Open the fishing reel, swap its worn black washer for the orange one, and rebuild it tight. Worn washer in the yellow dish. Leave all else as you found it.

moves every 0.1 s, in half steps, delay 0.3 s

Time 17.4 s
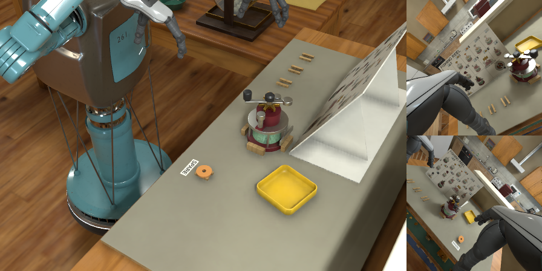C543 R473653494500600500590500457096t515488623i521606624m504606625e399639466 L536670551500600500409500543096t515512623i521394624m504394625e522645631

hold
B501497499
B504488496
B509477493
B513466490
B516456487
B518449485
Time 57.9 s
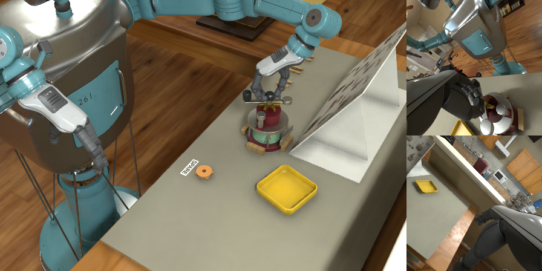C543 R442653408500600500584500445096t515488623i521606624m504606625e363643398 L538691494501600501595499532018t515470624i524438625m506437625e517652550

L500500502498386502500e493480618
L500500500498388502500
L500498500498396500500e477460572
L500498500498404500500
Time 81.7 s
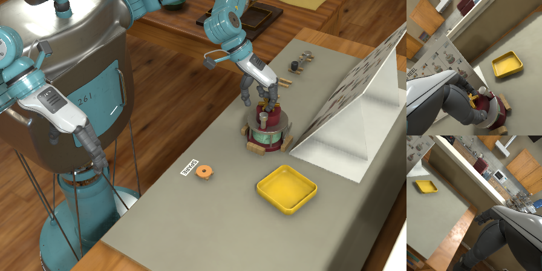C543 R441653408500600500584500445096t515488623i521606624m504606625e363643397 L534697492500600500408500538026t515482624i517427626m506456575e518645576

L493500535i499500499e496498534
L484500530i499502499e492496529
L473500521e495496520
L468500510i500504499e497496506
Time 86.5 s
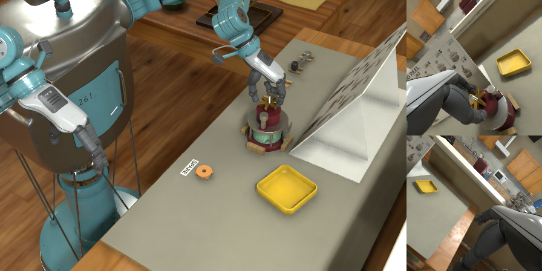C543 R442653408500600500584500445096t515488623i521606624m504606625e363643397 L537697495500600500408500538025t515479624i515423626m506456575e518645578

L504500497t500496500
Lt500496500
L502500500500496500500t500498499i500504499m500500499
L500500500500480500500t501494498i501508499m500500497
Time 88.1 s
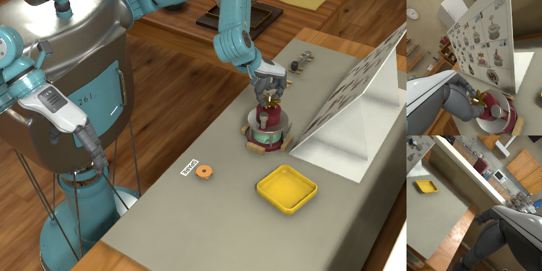C543 R442653408500600500584500445096t515488623i521606624m504606625e363643397 L538696495500600500417500445011t515470623i516431625m506456565e514637553

L502488500m500500501e494486499
L500476500t500497499
L500464500t500496499e488472500
L501460504500502500500e485466504
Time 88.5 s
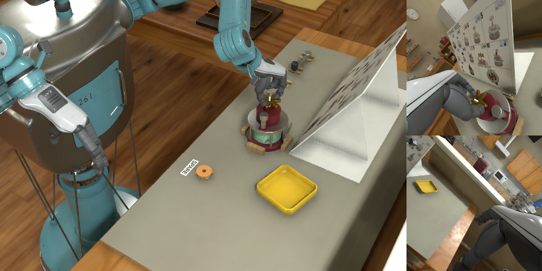C543 R442653408500600500584500445096t515488623i521606624m504606625e363643397 L538695494500600500417500445013t515471624i516430625m506455564e513636553

L509464525500510500500m500500501e494472533
L516474550500520500500e503482569
L526486580500532500500e509494604
L530494597500540500500t501496499i500504499e507508632
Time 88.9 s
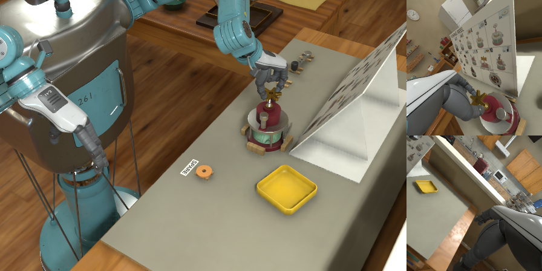C543 R442653408500600500584500445096t515488623i521606624m504606625e363643397 L539688495500600500416500446013t515470624i516430625m506455564e511630555

L531500605500542500500t501494499i501505499m500500499
L533502605502542500500t501493498i501507498m500500498
L535506603502542500500t501492497i501508498
L533512603500542500500t501491497i501509498
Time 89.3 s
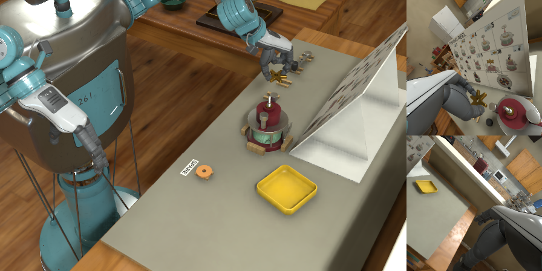C543 R442653408500600500584500445096t515488623i521606624m504606625e363643397 L544685512500600500405500468012t515470624i515430625m506455565e512632581

L531524601500542500500t501490497
L530538597500542500500
L527558586502542500500t501491498
L523576572502544500500
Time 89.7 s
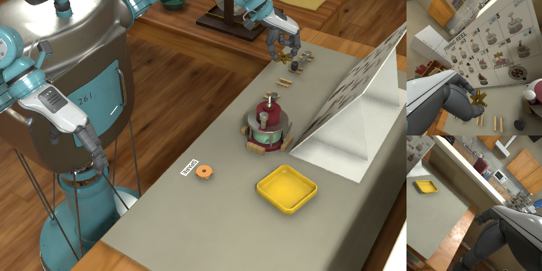C543 R442653408500600500584500445096t515488623i521606624m504606625e363643397 L551687534500600500400500499011t516469623i516431625m506455563e506645609

L516592548500544500500
L508600529500542500500
L504600515500538500500
L501590504500534500500
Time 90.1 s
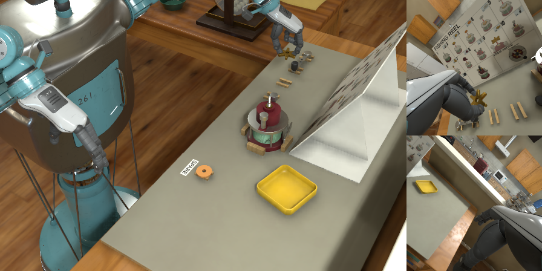C543 R442653408500600500584500445096t515488623i521606624m504606625e363643397 L556701551500600500405500530011t516469624i516430625m506455563e497660624

L500568502500520500500
L500542500
L500520500t500493498i500507498
Lt500497499i500503499
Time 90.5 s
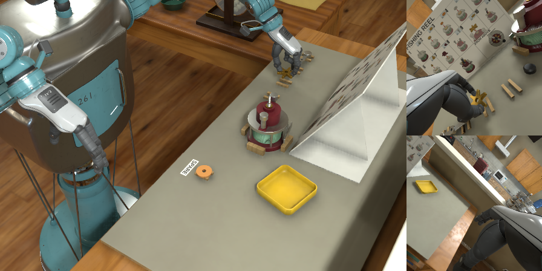C543 R442653408500600500584500445096t515488623i521606624m504606625e363643397 L557721554500600501416499554011t516469624i516430625m506455563e495664626

Lt500498500i500502500
Lm500500501
Lt500498500i500502500
Lt500499500i500501500
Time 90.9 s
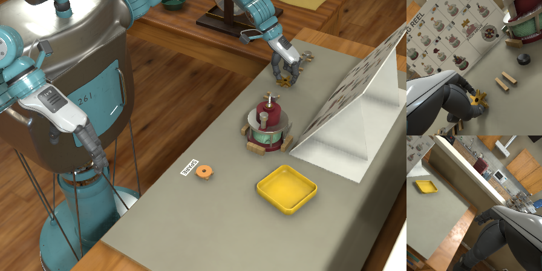C543 R442653408500600500584500445096t515488623i521606624m504606625e363643397 L557725554500600500416500555013t515470624i516430625m506455563e495664626

Lt500500499i500500499m500500499
Lt500501500i500499500m500500499
L500498500500502500500t500502500i500498500
L500488500t500503500i500497500
L500474500t500508500i500494500m500500502
L500462500t500510500i500494500m500501506
L500458500i500496500m500500506
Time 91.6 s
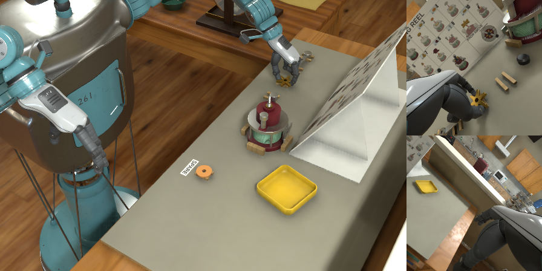C543 R442653408500600500584500445096t515488623i521606624m504606625e363643397 L557724554500600500417500555016t515472624i515427625m506455563e495664626

L500470500i500500501m500500506
Lm500500505
Lm500501504
Li500501500m500500503
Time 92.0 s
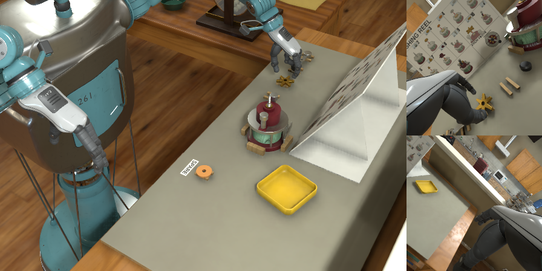C543 R442653408500600500584500445096t515488623i521606624m504606625e363643397 L557716554500600500417500555028t515482624i515422625m506456569e494664627

hold
Lt500504501i500496501m500500505
Lt500513502i503486502m499496523
Lt500522501i505477500m499473544
Lt500524498i506477497m500448544
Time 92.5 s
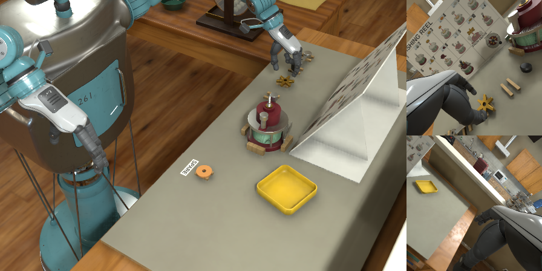C543 R442653408500600500584500445096t515488623i521606624m504606625e363643397 L557716554500600500417500555028t515482624i515423626m506456574e494664627

Lt500518497i506485497m501444527
Lm502464507
Lm501482500
hold
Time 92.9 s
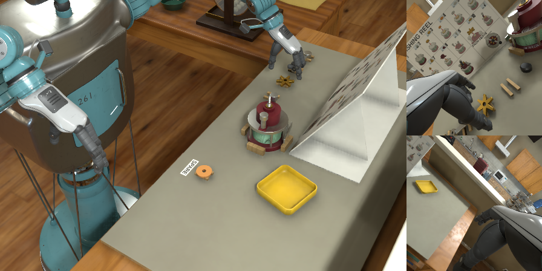C543 R442653408500600500584500445096t515488623i521606624m504606625e363643397 L557716554500600500417500555081t515506625i521399625m505421623e494664627

L500496500t500498501i500502501m500504500
L500470498t500492501i500508501m500512500
L499438496500502500500t500489501i500511501m500512500
L496412487500512500500t500487501i500512500m500512500
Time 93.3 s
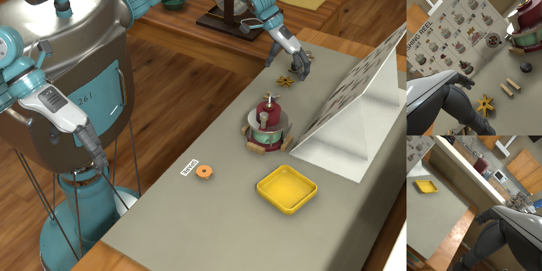C543 R442653408500600500584500445096t515488623i521606624m504606625e363643397 L557716554500600500417500555096t515512623i524394624m506394625e494664627

L493402477500524500500t500490501i500511500m500512500
L488408456500534500500i500511500m500512500
L480422433500538500500t500497498i500512500m500512500
L475448414500538500500t500493499i500511500m500512500
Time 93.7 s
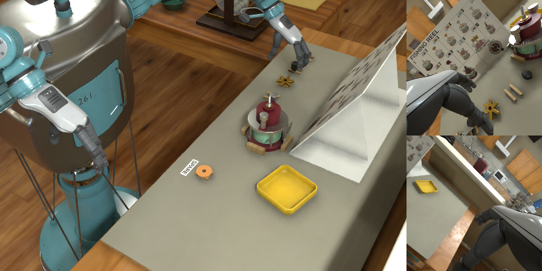C543 R442653408500600500584500445096t515488623i521606624m504606625e363643397 L556702552500600500420500560076t515499626i524408625m506410625e495661625

L472472402500538500500t500491500i500511500m500505500e537456446
L469490397500538500500t500489500i500505500m500505500
L469496395500538500500t500489500i500505500
L467500395500538502500t500501500i500502500m500501500
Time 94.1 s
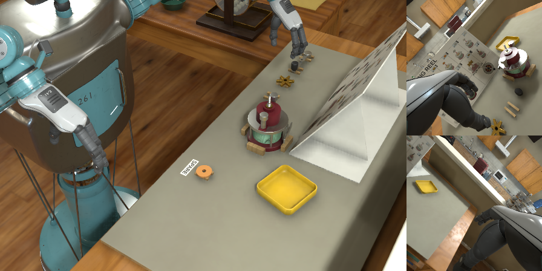C543 R442653408500600500584500445096t515488623i521606624m504606625e363643397 L552688537500600500439500579054t515492624i524422626m506425625e503653616

L469502397498538502500t500497499i500505499m500504499
L475506416498532500500t500498500i500501500m500501500
L483510441498524500500t500494500e516490458
L492508471498512500500t500499500
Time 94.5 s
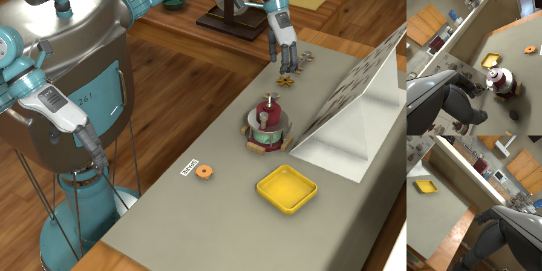C543 R442653408500600500584500445096t515488623i521606624m504606625e363643397 L545687515500600501464499593042t515484625i524428626m506427625e511647601

Lt500494499i500502499m500502499
L500502500500500500500t500498500i500499500m500499500
Li500499500m500499500
hold
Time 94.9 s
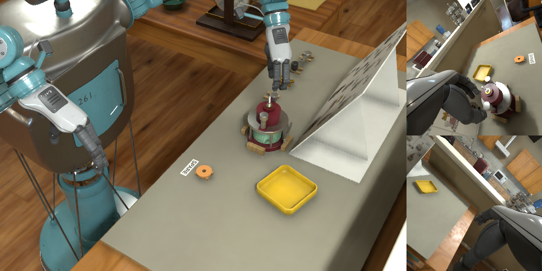C543 R442653408500600500584500445096t515488623i521606624m504606625e363643397 L542688504500600500478500598037t515480624i524429626m506429625e514646595

hold
hold
L502514502t500495500i500505500m500505500
L502530502
L500544502t500495500i500505500m500505500
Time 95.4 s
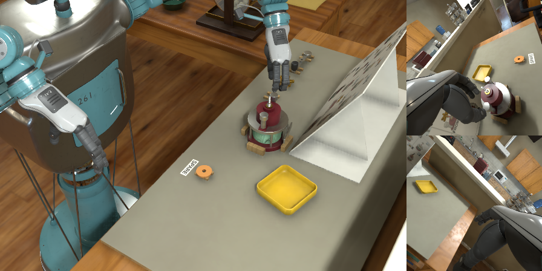C543 R442653408500600500584500445096t515488623i521606624m504606625e363643398 L542689504500600500478500598035t515478624i524428625m506428625e514646595

L500546500t500496500i500505500m500505500
L500536500t500496500i500505500m500505500
L500520500t500496500i500505500m500505500
L500508500t500496500i500505500m500505500
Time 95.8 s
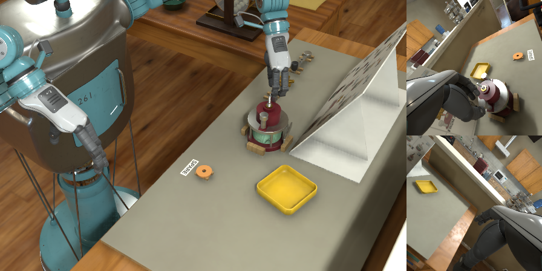C543 R442653408500600500584500445096t515488623i521606624m504606625e363643398 L542696504500600500478500598024t515473624i524434625m506434625e514649596

Lt500496500i500500499m500505500
Lt500496499i500502499m500501499
Lt501489496i499506498m500504497
Lt502483494i498510498m499508496
L500500500500498500500t501488496i499507498m500506497
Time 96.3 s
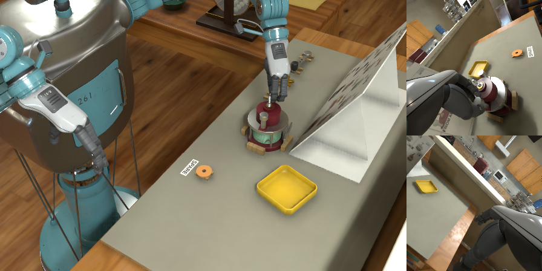C543 R442653408500600500584500445096t515488623i521606624m504606625e363643398 L542699504500600500478500598016t515469625i524438625m506438625e514650596

L500500500500490500500i499507498
L500500500500480500500m500506498
L500500500500468500500t501487496
L500500500500456500500t502487496e494478501
L500500500500438500500i498507498
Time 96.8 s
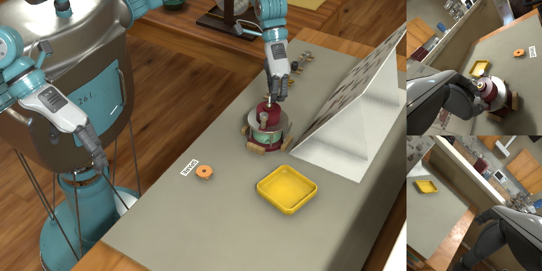C543 R442653408500600500584500445096t515488623i521606624m504606625e363643398 L542699504500600500471500596014t515468624i524439625m507439625e514649596

L500500500500422500500t503486496e504490482
L498500500500408500500t503485495i498508497m500507497
L500500500500400500500t503483495i498509497m500508497
L500500498500396500500t502483494e511468419
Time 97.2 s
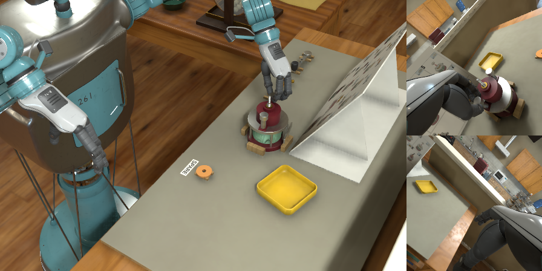C543 R441653408500600500584500445096t515488623i521606624m504606625e363643397 L542699504500600500434500575014t515468624i524439625m506439625e514646595

L500500498500394500500
L500500498500394500500
L500500498500394500500e497474399
L500500498502394500500
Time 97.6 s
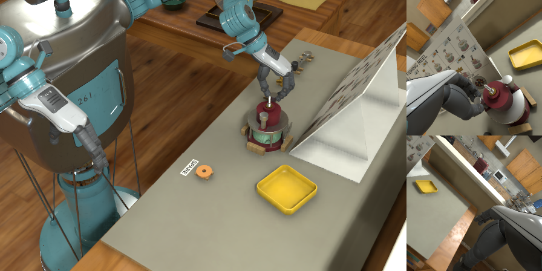C543 R441653408500600500584500445096t515488623i521606624m504606625e363643397 L542699504500600500400500510014t515468624i523439625m507439625e516641580

L500500498502394500500e489492402
L500502500500396500500e483492411
L502500500500396500500e479492417
L502500500500394500500e476498420
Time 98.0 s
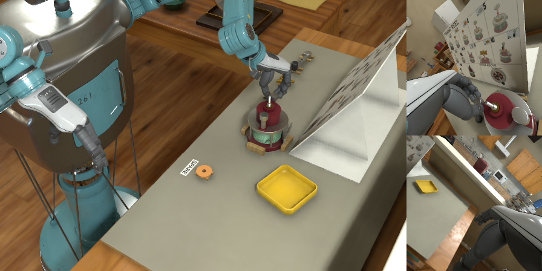C543 R441653408500600500584500445096t515488623i521606624m504606625e363643397 L542699504500600500422500438014t515468624i523439625m507439625e515638559

L502500500500396500500
L502500498500422500500
L500500500500464500500
Lt504483494m499508496
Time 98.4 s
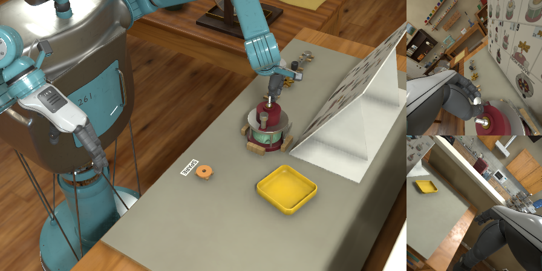C543 R441654408500600500584500445096t515488623i521606624m504606625e364643397 L542699504500600500487500401014t514468624i523439625m507439625e511638543

hold
Li499508497
Lt502492498i500504499m500504499
L500500500500504500500t499500500i499500500m501500500
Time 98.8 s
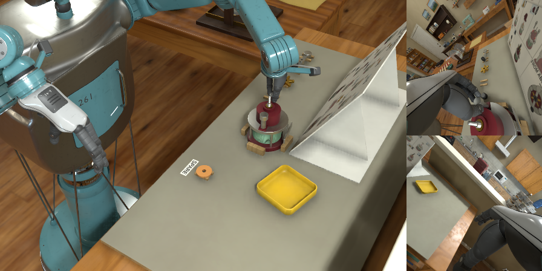C543 R442653408500600500584500445096t515488623i521606624m504606625e364643397 L542699504500600501503501400014t515468624i523439625m506440625e511641541

L502500500500530500500t499501500i499499500m501499500
L502498500498568500500t500501500i499498500m500498500e502468533
L500498500498592500500t500502500i500498500m500498500
L498496500500600500500i500498500m500498500
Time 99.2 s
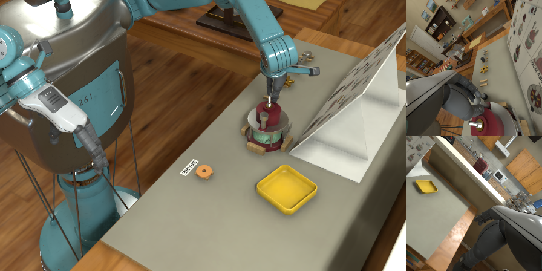C543 R442653408500600500584500445096t515488623i521606624m504606625e364643397 L542699504500600501494501400017t515470624i523438625m507438625e511640542

L498496500500602500500t500502500m500498500e505470571
L500496500500602500500t500501500i500498500m500498500
L500498502500600500500i501498500m500498500
L500500502500600502500e504496593
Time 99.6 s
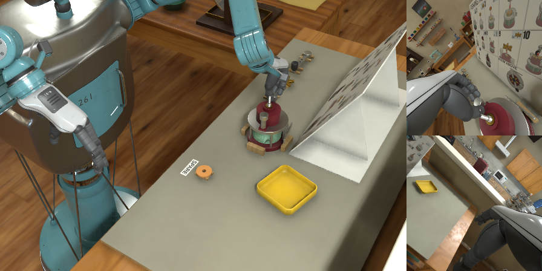C543 R442653408500600500584500445096t515488623i521606624m504606625e363643397 L542698504500600500431500428021t515472624i523436625m507436625e512632555

L500500500500600502500
L498500500500602500500
L500500502500602500500e500530595
L502502502500600502500
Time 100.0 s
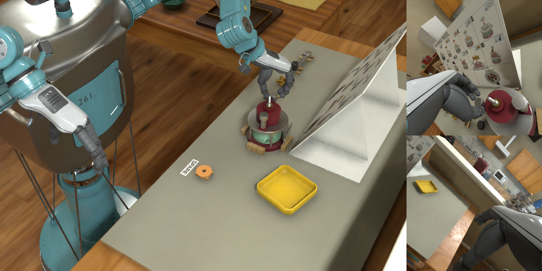C543 R442653408500600500584500445096t515488623i521606624m504606625e363643397 L542698504500600500400500494023t515472624i524434625m507434625e513631574

L502502502498596502500
L502504500498592502500
L504504501500588500500e500532532
L504502501500586500500
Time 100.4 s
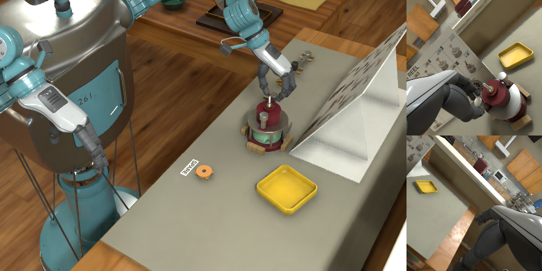C543 R442653408500600500584500445096t515488623i521606624m504606625e363643397 L542698504500600501422500563023t515472624i524434625m507434625e513639591

L502502500498582500500e515556506
L502502500498554502500
L502502502500522502500
hold
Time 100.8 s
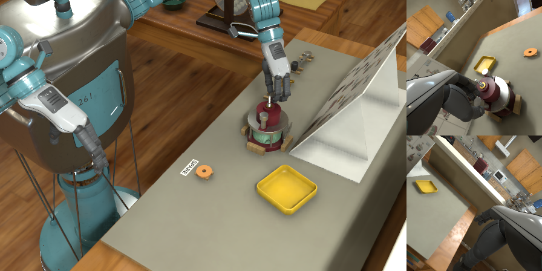C543 R441653408500600500584500445096t515488623i521606624m504606625e363643397 L542699504501600500474500596023t515472624i524434625m507434625e514647596

hold
L500502500
hold
hold
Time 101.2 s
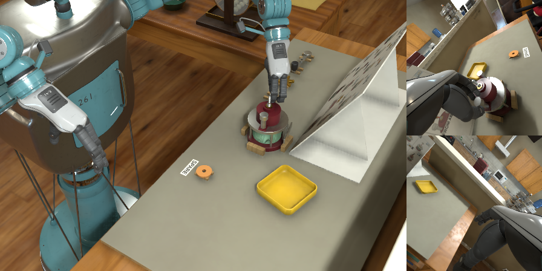C543 R441653408500600500584500445096t515488623i521606624m504606625e363643397 L542699504500600500483500599023t515472624i524434625m507434625e515650595

Lt501498500i500502500m500502500
Lt501495500i500505500m500505500
hold
L500500500500498500500t500496500i500505500m500505500
L500500500500494500500t500501500i500501500m500501500
L500500500500484500500t501493498i499503499m500503498
